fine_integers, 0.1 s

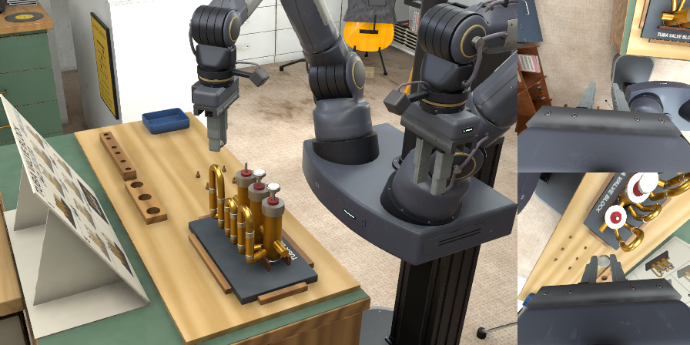R 450 -9 1057, 1 0 -100, 71 71 0, 23. L 267 377 1124, -1 0 -100, 0 -100 0, 29. Base. Camera 856 996 1583, -39 -79 -48, -90 44 1
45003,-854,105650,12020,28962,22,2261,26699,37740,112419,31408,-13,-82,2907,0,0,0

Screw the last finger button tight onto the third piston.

43717,2323,107096,5687,30904,-13,1665,26685,37712,112411,31411,-11,-59,2907,1,0,0
